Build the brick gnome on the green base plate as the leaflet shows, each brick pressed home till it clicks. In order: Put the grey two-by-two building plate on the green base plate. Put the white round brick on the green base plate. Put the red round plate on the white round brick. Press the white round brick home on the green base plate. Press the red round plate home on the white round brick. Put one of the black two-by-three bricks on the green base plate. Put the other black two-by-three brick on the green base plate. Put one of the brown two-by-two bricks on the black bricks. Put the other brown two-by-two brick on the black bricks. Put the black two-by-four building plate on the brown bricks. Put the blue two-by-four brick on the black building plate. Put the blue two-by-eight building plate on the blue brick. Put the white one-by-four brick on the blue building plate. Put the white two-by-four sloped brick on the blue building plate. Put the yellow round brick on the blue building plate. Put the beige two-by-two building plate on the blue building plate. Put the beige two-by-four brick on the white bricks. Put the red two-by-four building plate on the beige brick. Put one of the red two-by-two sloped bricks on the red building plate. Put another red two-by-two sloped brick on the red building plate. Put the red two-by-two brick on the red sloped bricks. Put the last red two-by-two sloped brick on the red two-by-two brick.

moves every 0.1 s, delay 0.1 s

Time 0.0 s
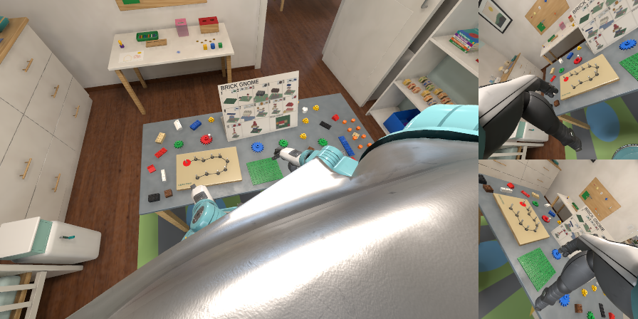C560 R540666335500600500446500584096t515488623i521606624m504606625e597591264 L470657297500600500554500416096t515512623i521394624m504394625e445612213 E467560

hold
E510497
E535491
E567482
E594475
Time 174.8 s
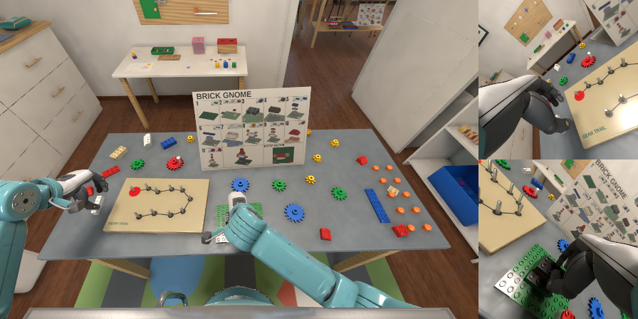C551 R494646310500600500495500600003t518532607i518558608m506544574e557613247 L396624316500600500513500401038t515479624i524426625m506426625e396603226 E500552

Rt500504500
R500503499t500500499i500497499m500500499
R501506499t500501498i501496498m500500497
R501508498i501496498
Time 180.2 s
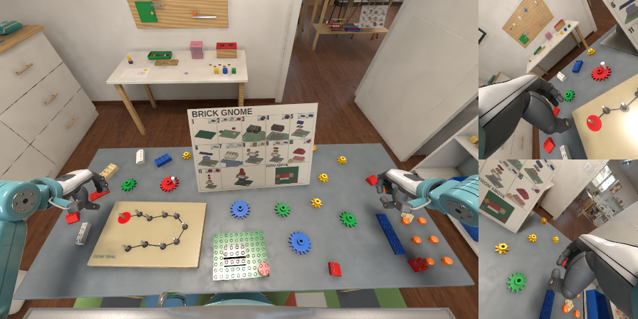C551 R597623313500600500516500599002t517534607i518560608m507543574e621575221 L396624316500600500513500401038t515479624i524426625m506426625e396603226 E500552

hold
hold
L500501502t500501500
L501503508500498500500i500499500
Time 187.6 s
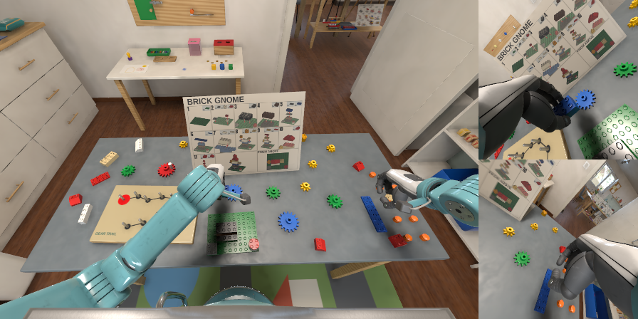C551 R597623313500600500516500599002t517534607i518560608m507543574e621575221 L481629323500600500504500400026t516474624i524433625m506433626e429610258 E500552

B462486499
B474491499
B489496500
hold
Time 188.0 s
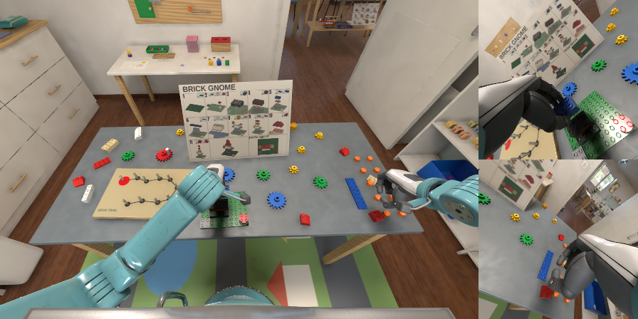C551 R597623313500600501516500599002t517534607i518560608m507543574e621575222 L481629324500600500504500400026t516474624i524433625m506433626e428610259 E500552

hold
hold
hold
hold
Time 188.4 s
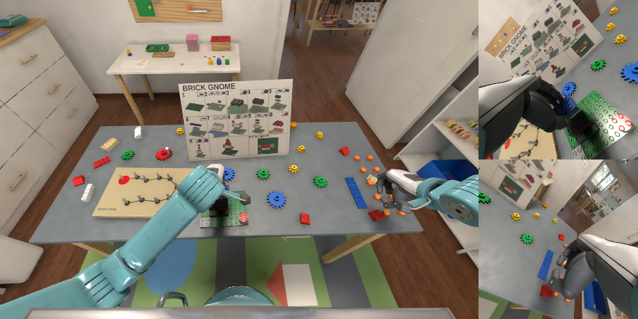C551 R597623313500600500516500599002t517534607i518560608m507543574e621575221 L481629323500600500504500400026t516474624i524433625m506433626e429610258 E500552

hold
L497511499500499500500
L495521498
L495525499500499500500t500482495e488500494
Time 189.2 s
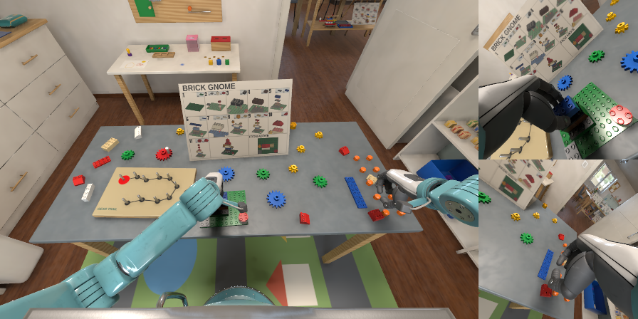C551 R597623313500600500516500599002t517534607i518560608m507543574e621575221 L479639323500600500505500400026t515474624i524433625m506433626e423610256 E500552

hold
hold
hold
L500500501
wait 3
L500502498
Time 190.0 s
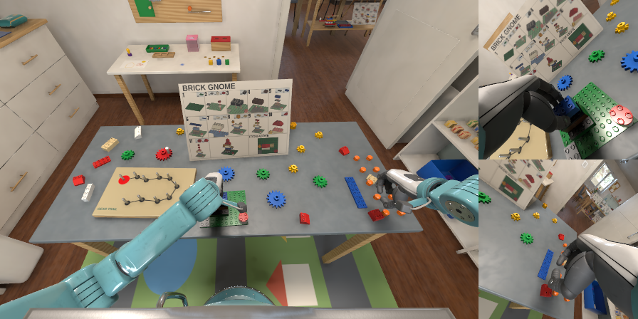C551 R597623313500600500516500599002t517534607i518560608m507543574e621575221 L479639323500600500505500400026t515474624i524433625m506433626e423610256 E500552

L501505497
L501505497
L500504498
L500504499
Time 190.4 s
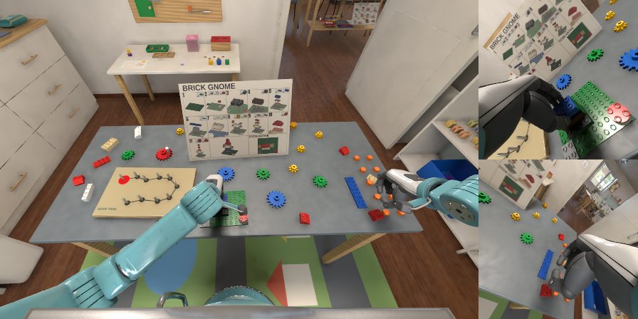C551 R597623313500600500516500599002t517534607i518560608m507543574e621575221 L480641322500600500505500400026t515474624i524433625m506433626e423610255 E500552

L500504500
L499503501
L499503502
hold
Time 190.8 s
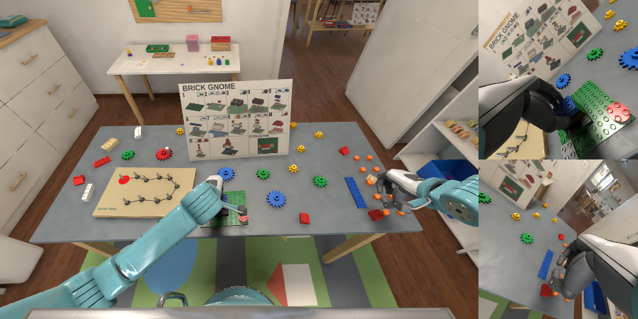C551 R597623313500600500516500599002t517534607i518560608m507543574e621575221 L480641322500600500505500400026t515475624i524433625m506434625e423610255 E500552

L499502500
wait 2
L500504500t503472491i498513496m499513495
L499507499t504467488i498515495m499516493
L499509499t504467487i498515495
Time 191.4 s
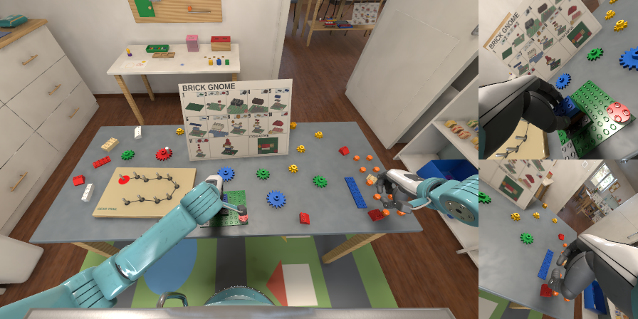C551 R597623313500600500516500599002t517534607i518560608m507543574e621575221 L480642322500600500505500400026t515475624i524434625m506434625e423610255 E500552

L498511498i498515495
L498514498
L498515498
L498514497
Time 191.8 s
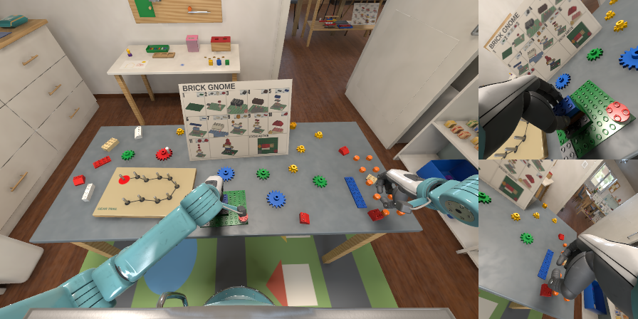C551 R597623313500600500516500599002t517534607i518560608m507543574e621575221 L479643323501600501505501400025t515474624i524434625m506434625e423611255 E500552

L498515497
L498516497
hold
hold
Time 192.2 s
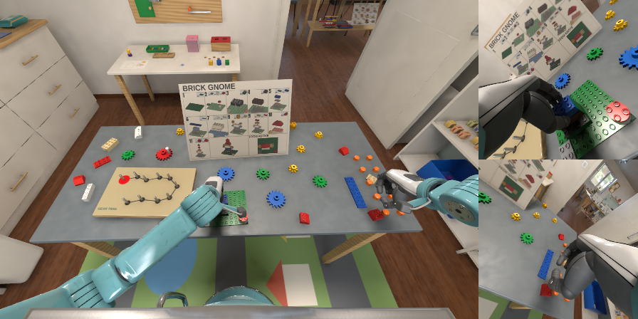C551 R597623313500600500516500599002t517534607i518560608m507543574e621575222 L480643323501600502505502400025t515474624i524434625m506434624e422611254 E500552

Rt500497500i499503500 L498508498t503475492i498512497m500512496
Rt500492500i499508499 L499501500499500500500t501491498i499504499m500504499
Rt499487500i498513499 L500501500t500501500i500499500m499500500
Rt499488500i499512499 L500501500t500501500m499499500
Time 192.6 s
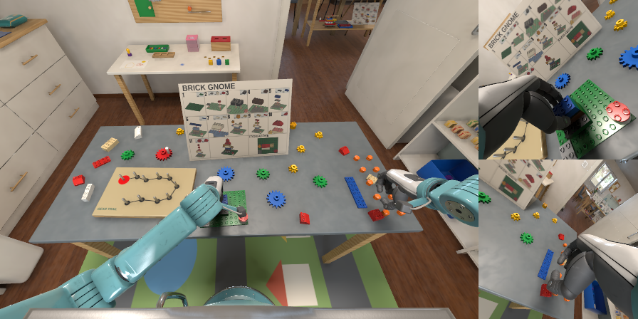C551 R597623313500600500516500599010t517529606i517565608m507543574e621575221 L479643322501600501505501400027t515476624i524434625m507434624e422611254 E500552

Rt499492500i499508500 Lt500501500i500498500m500498500
R500501501500501500500 L500498500t500501500i500498500m500498500
R502508506500507500500 L499488500t500503500i500496500m500497500
R505515512500515500500 L496477500i500497500
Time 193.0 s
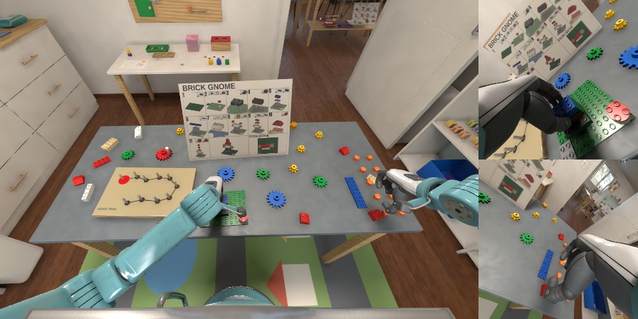C551 R597624313500600500517500598025t516519607i516575607m507543574e621575221 L479642322501600501505501400031t515477624i524431625m506431624e423611254 E500552

R506520516500523500500 L480473498m500498500
R506521517500528500500 L460474497500499500500i500499500m500498500
R505520517500531500500 L445481495i500499500e456490490
R505519516500532499500 L438488494499498500500e450485484
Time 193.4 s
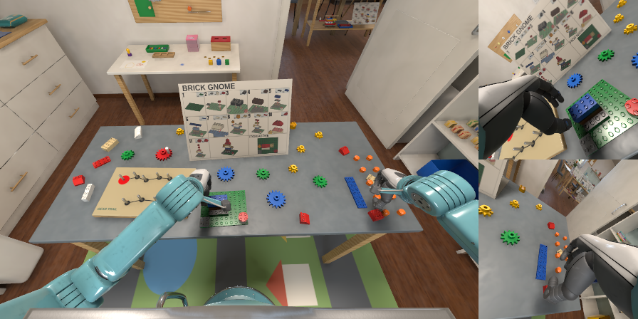C551 R599632320499600500550500587026t516519606i516576607m507543574e614587228 L468631322501600502506502400037t515480624i524428625m506428624e417609254 E500552

R505518515500532499500 L436493494499498501500i500499500m500499500e449481479
R505518515500532499500 L436494494499498501500e450477476
R505518515500532499500 L435494494499497501500m500499500e451473474
R505519515500532499500 L435494494499497500500m500500501
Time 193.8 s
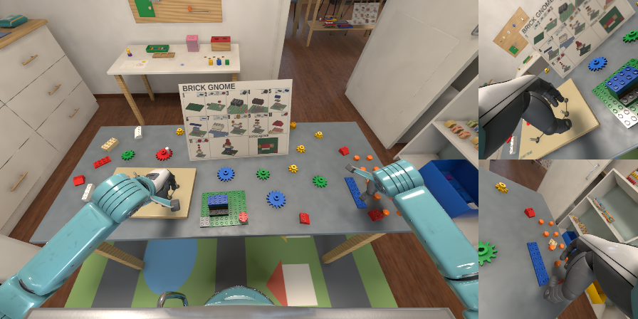C551 R602640327500600500584500555026t516519606i516576607m507543574e601599240 L441628319500600501508501400038t515480624i524427625m506427625e395602246 E500552

R506521516500532500500 L436494494499498500500
R506522518500530500500 L436494494499498501500
R506520517500525499500 L438495495500498501500
R505517513500518499500 L444495495500498500500
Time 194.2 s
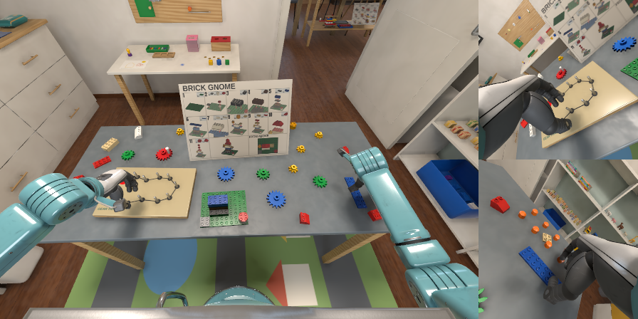C551 R604648334499600500599501514026t516519606i516576607m507543574e587603255 L414626317500600499512499401038t515480624i524427625m506427625e376586235 E500552

R503510507500510499500 L456495496
L469496497
L484498499
hold
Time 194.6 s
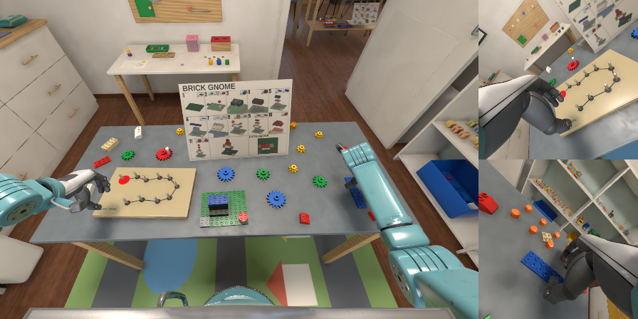C551 R605652336500600499600500501026t516519606i516576607m507543574e582603263 L397624316501600500513499401038t515480624i524427625m506427625e368573226 E500552

hold
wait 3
L500501499
hold
hold
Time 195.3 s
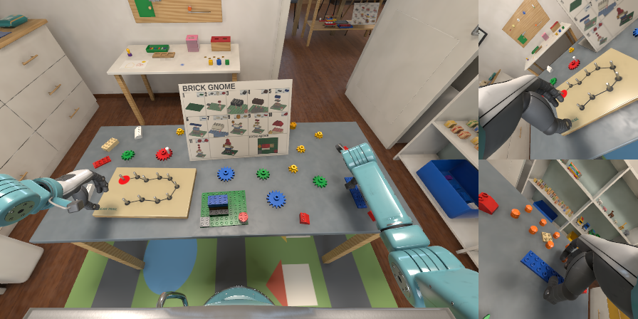C551 R605652336500600499600500501026t516519606i516576607m507543574e582603263 L397624316500600499513499401038t515480624i524427625m506427625e368573226 E500552

hold
R500510500
R500519499
R499523499
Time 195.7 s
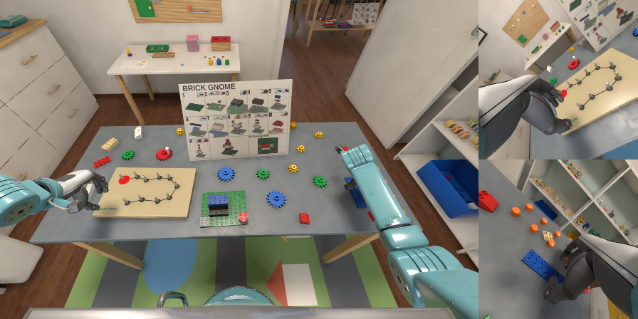C551 R605655336500600499600500501026t516519606i516576607m507543574e582603263 L397624316500600499513499401038t515480624i524427625m506427625e368573226 E500552

R500520499501499500500
R500512500
hold
hold
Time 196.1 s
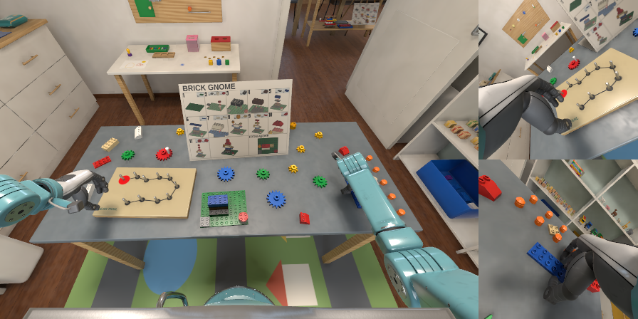C551 R605661336501600500600499502026t516519606i516575607m507543574e580604262 L397624316500600500513499401038t515480624i524427625m506427625e368573226 E500552

Rt500503500i500498501
Rt501505500i501495501
hold
Ri500495500
Ri500495500
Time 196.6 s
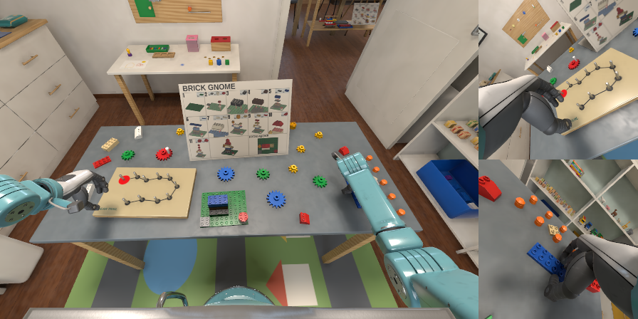C551 R605661336501600500600499502020t517523606i517572607m507543574e580604262 L397624316500600499513499401038t515480624i524427625m506427625e368573226 E500552

Ri500495500
Rt500502500i500496500
Rt500499500i500499500
Rt500502499i500498499m500500498
Rt500504499i501496499m500500497
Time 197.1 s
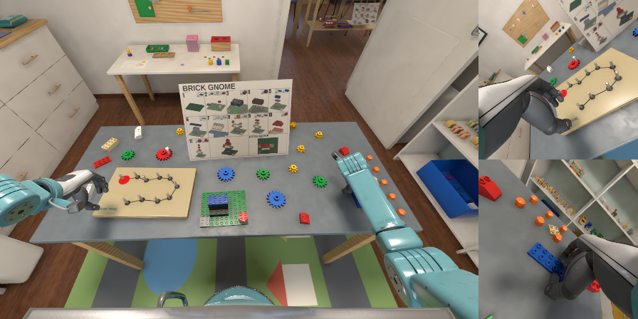C551 R605661336500600500600499502017t517523606i517567607m507543574e580604262 L397624316500600499513499401038t515480624i524427625m506427625e368573226 E500552

Ri501496499m500500497
Rt500505499i501494499m500500497
Rm500500497
Rt500505498m500500497
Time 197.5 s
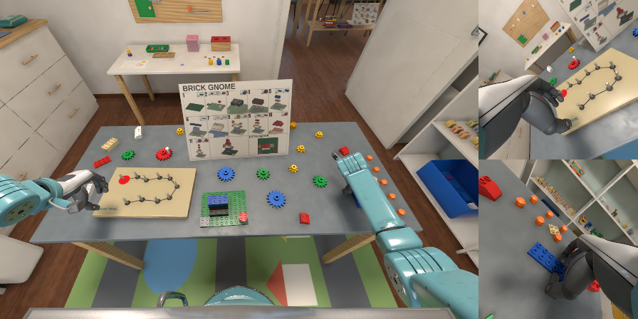C551 R605661336500600500600500502015t517525606i518567607m507543570e580604262 L397624316500600499513499401038t515480624i524427625m506427625e368573226 E500552

Ri501494498m500500497
R500500500
R500492500m500500497
R500481500
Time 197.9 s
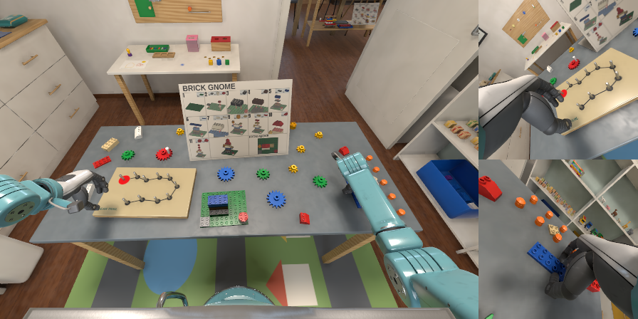C551 R605660336500600500600500502015t517525607i518567608m507543567e580604262 L397624316500600499513499401038t515480624i524427625m506427625e368573226 E500552

R500468500500498500500e511497498
R499459500500496500500m500501498e514496497
R493453499499492500500e513496497
R484453498499489501500e510497497
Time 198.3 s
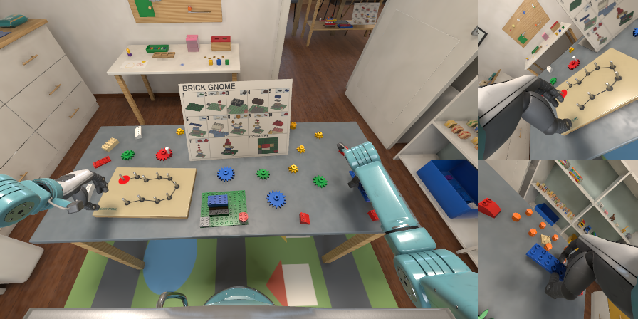C551 R604646336500600500600500506016t517525606i518567608m507544564e584603261 L397624316500600499513499401038t515480624i524427625m506427625e368573226 E500552

R470462496499486500500e504499496
R459473495500484500500e498503496
R450486494500482500500e492506495
R447495493499481501500e489507495
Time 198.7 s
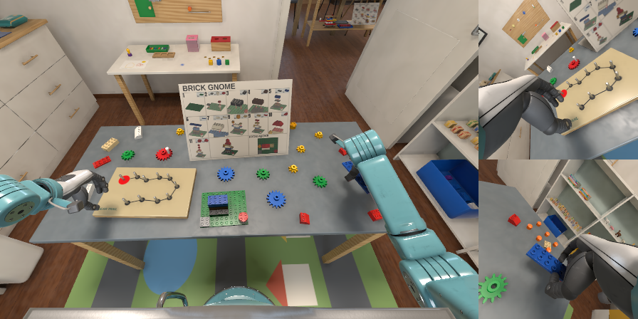C551 R591631335500600501596499527016t517525606i518567608m507544563e586602259 L397624316500600499513499401038t515480624i524427625m506427625e368573226 E500552

R446499493499481500500e489506496
R445501493500480500500
R445501494500478501500
R446500494499478501500
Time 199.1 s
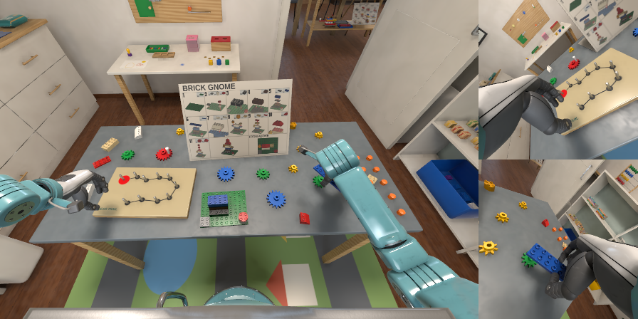C551 R568631332501600500584499554016t517525606i518567608m507544563e581605257 L397624316500600499513499401038t515480624i524427625m506427625e368573226 E500552

R446500493499478501500
R446500494500478500500e489503503
R446500494500477500500e489502505
R446500493500477501500e486501505
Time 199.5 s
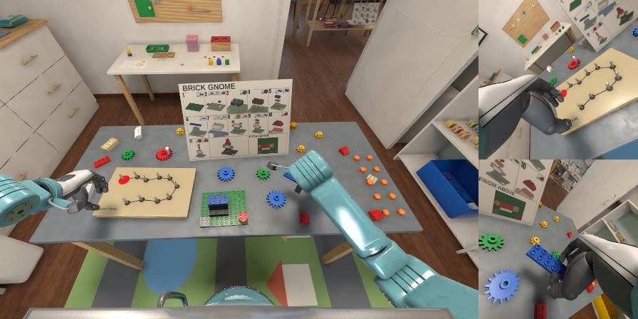C551 R545631329501600500562499578016t517525606i518567608m507544563e576607258 L397624316500600499513499401038t515480624i524427625m506427625e368573226 E500552

R446500493500478501500e483501505
R446500493500479501500e481501507
R446500494500480501500e480500509
R446501493499480500500
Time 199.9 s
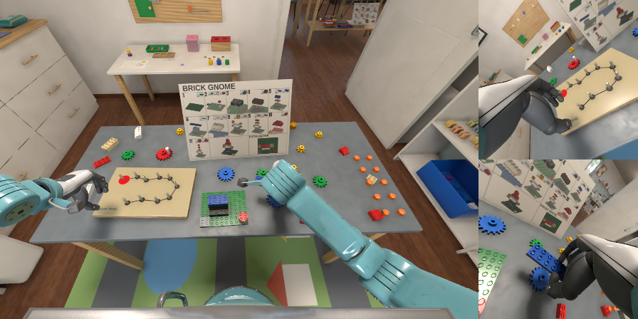C551 R522631327500600500534500594016t517525606i518567608m507544563e569607261 L397624316500600499513499401038t515480624i524427625m506427625e368573226 E500552

R446500493500481500500
R446500493500483501500
R446501494500485501500
R448503494500486501500e472495509
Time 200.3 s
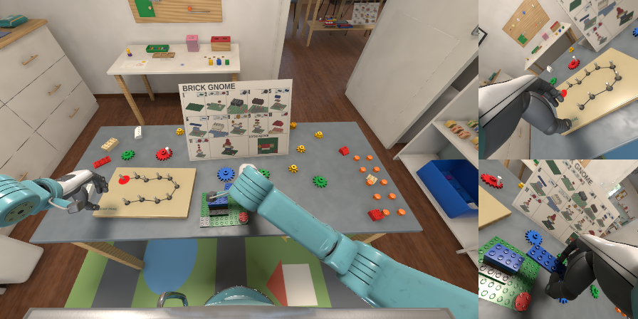C551 R499631324501600500509500600016t517525606i518567608m507544563e558607265 L397624316500600499513499401038t515480624i524427625m506427625e368573226 E500552

R454509494500489501500e475495506
R463515495500493501500e482495507
R478518497500496501500e493496507
R492518499e501498504
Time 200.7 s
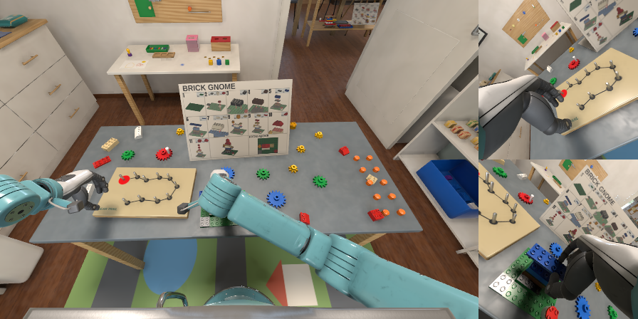C551 R481635322501600500495500600016t517525606i518567608m507544563e548605268 L397624316500600499513499401038t515480624i524427625m506427625e368573226 E500552

R499512500 L500500500
R501505500
hold
hold
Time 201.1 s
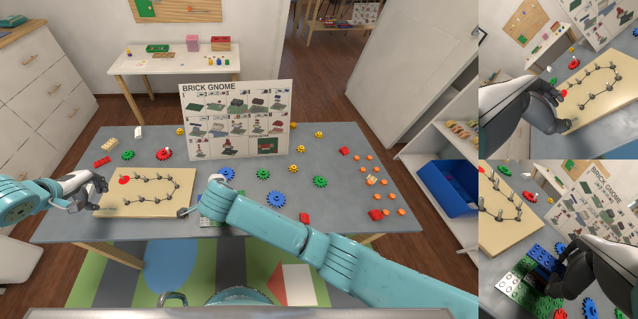C551 R480640322500600500494500600016t517525606i518567608m507544563e548605269 L397624316500600499513499401038t515480624i524427625m506427625e368573226 E500552

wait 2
R499502500
R499503500
R499502500
hold
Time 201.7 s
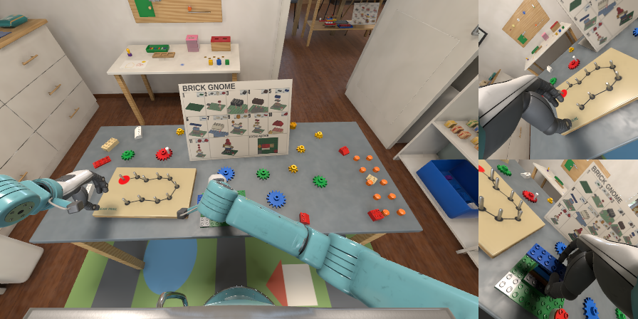C551 R480640322500600500494500600016t517525606i518567608m507544563e548605268 L397624316500600499513499401038t515480624i524427625m506427625e368573226 E500552

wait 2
R500501500
R500502500
R500503500500501499500
R500503500
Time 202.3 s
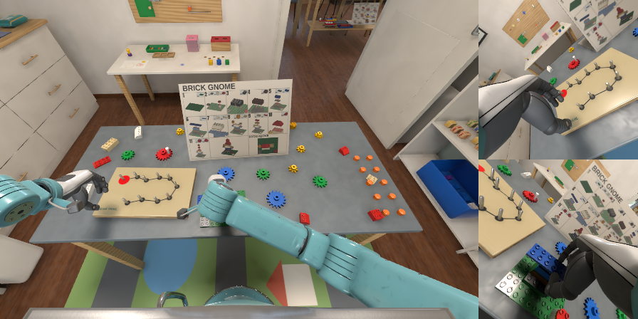C551 R479641322500600500494500600016t517525606i518567608m507544563e548605268 L397624316500600499513499401038t515480624i524427625m506427625e368573226 E500552

R500503500500500500500
R500504500
R501504501
R501504502
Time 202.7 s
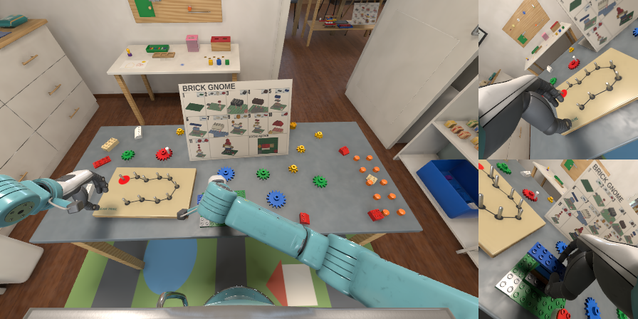C551 R479642322500600500494500600016t517525606i518567608m507544563e548605268 L397624316500600499513499401038t515480624i524427625m506427625e368573226 E500552

hold
R501503500t501504499m500501499
hold
hold
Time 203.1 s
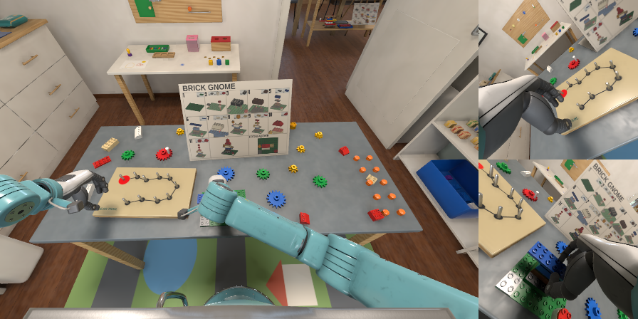C551 R479642323500600500494500600016t518525606i518567607m507545563e548605268 L397624316500600499513499401038t515480624i524427625m506427625e368573226 E500552

hold
R500500500t500502500i500497499
Rt499500500i500499500
R499500500t500499500i500501500
Rt500498500i500502500
R500500500t500497500i500502500
R500498500t500497500i500503500
R500493500t499495500i499505500m500499504
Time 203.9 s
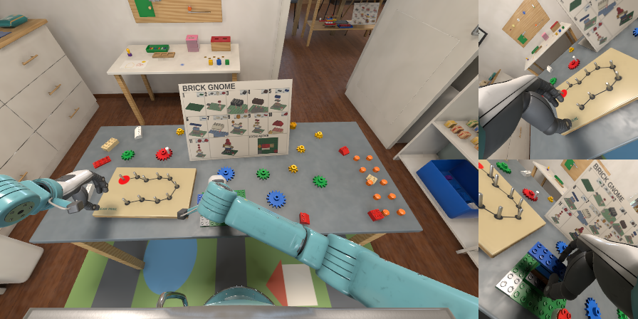C551 R479642323500600500494500600020t517523606i517570608m507545562e548605268 L397624316500600499513499401038t515480624i524427625m506427625e368573226 E500552

R500488501t500503500i500497500m500498512
R500491501t500505500i500495500
R500497501
R500501501t500503500i500495500
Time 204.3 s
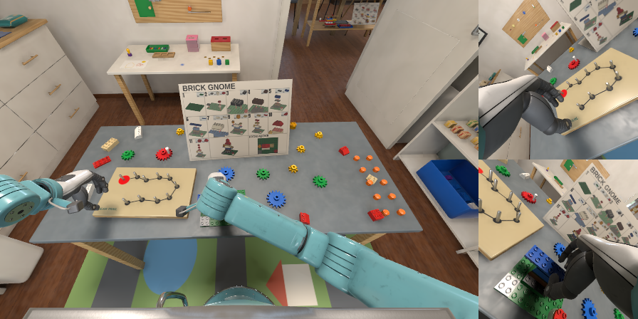C551 R479639323500600500494500600016t517524607i517568608m507543573e547604269 L397624316500600499513499401038t515480624i524427625m506427625e368573226 E500552

Rt500502500i501495500
R500501501t500502500i501495500
Rt500503500i500495500
Rt500504500i500495500
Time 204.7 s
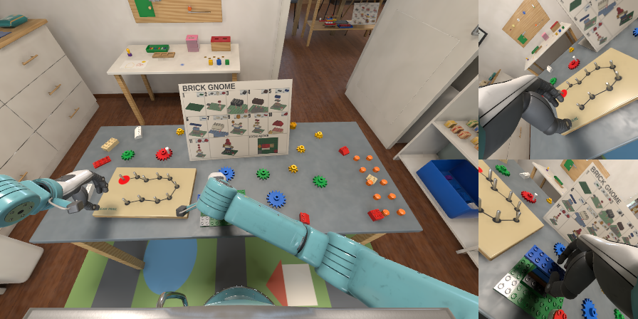C551 R479639323500600500494500600010t517527607i518562608m507543574e547604269 L397624316500600499513499401038t515480624i524427625m506427625e368573226 E500552

Rt500504500i500495500
Rt500504500
Rt500504500i500498500
Rt500504500
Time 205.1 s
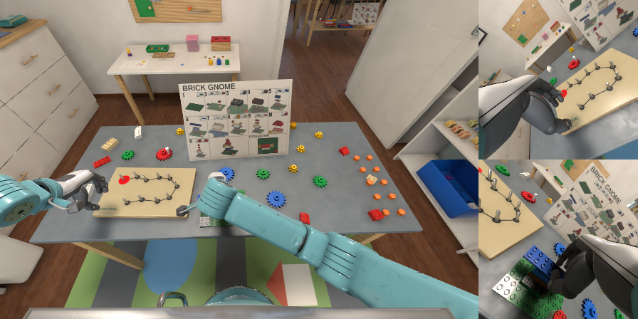C551 R479639323500600500494500600003t517532607i518557608m507543574e547604269 L397624316500600499513499401038t515480624i524427625m506427625e368573226 E500552

R500502500t500504500
R501505499t500499499
R501507499t501501498i501497498m500500499
R501509499i501496498m500500497
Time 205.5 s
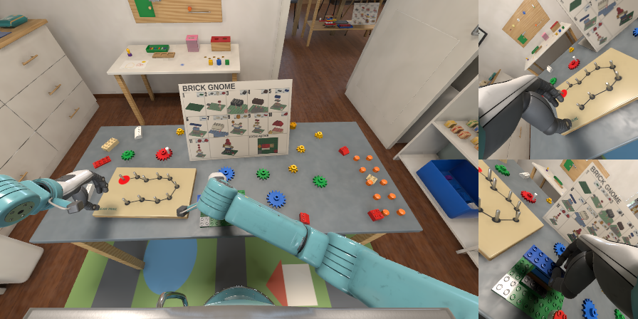C551 R480640323500600500494500600000t517536606i519557607m507543574e547604269 L397624316500600499513499401038t515480624i524427625m506427625e368573226 E500552

R501511498
R501513497m500500497
R502515496m500500497
R502515496m500500497
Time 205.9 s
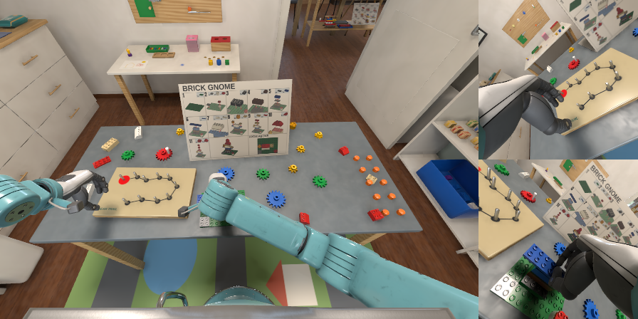C551 R480641324499600501494499600000t518537603i519555606m507543571e548605268 L397624316500600499513499401038t515480624i524427625m506427625e368573226 E500552

R502517496
R502517496i500498501m500500497
hold
R502517496
Rt500499503m500501498
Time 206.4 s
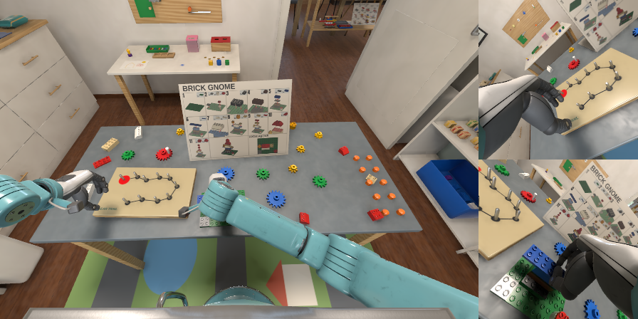C551 R480641324499600502494498600000t518538602i519555605m507543566e548605268 L397624316500600500513500401038t515480624i524427625m506427625e368573226 E500552

hold
hold
R502506498499500499500 Lt501496501i500504501m500505500
R501496499500500500500t500497504i499502503m500499503 L498501502500499500500
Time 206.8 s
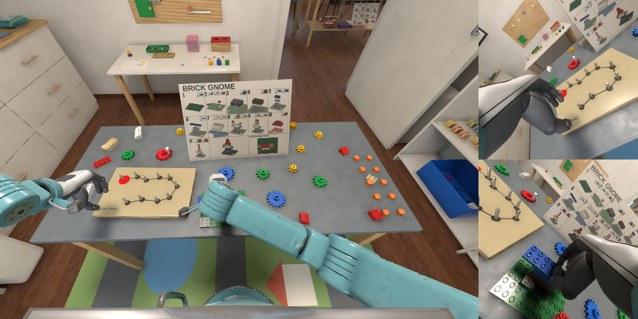C551 R480642324499600501494499600000t518538602i519554604m507544565e548605268 L397624316500600500513500401038t515480624i524427625m506427626e368573226 E500552

R501486500t500496504i499504503m500499504 L491504505500493500500t500495500i500505500m500505500
R504477500i499505502m499500508 L484507509500486500500t500498499m500501499
R518473499 L477510513500477500500t500494499i500505499m500503499
R535475498500501500500m500500505 L473512516500470500500t500498500i500502500m500501500
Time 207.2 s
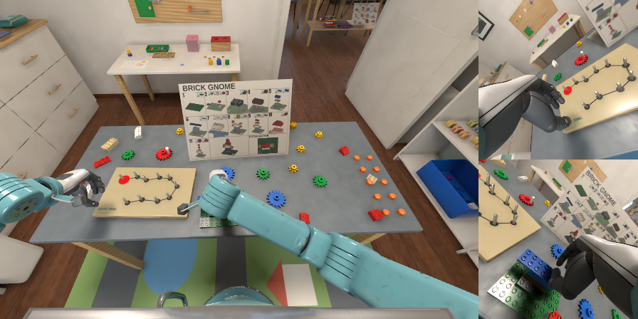C551 R481635324499600502494498600001t518535606i518558608m506543571e548605269 L392626318500600499527499404027t515475624i524432625m506433625e369575227 E500552

R550483496500502500500i500501500m500500502e541502497 L475512516500467500500t500498500i500502500m500501500
R558491495500503500500e549501492 L477511514500467501500t500493498i499504499m500504499
R562496495499503499500e552500487 L477510513500467501500t500500501i500499500m501500500
R563497496499503499500e551497484 L477510513500467501500t500502501m500499501
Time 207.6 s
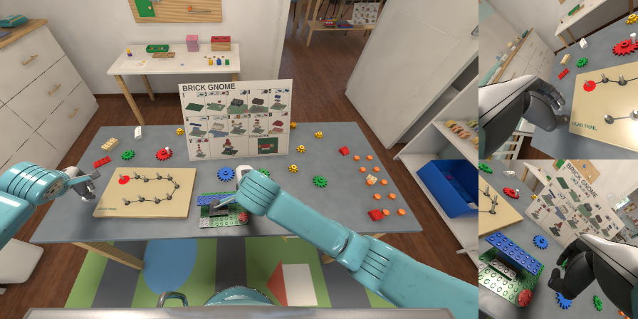C551 R503628322499600502497498600002t518534606i518560608m506543574e564605267 L381631325501600499568499426018t515469623i523437625m506436624e376586235 E500552

R562498495499504499500e551494481 L478510513500467501500m500498501
R562497495500504499500e551490479 L478510513500467501500
R561497495500504500500e551485477 L476511513500467500500
R561497496499505500500 L474512515500467500500
